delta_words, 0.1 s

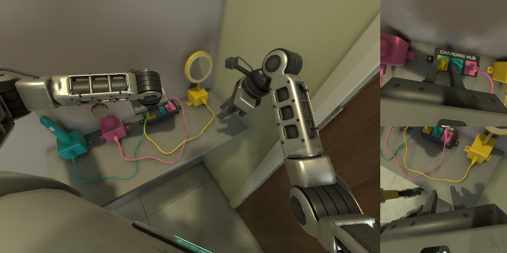R 104 380 356, -45 87 17, 35 0 94, 32. L -151 443 422, -23 87 43, 88 -1 48, 27. Base. Camera 514, 0 79 61, 100 0 0

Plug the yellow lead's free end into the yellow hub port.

R right 0 L right 11 up 34 near 21 tipaway 0 B500500500
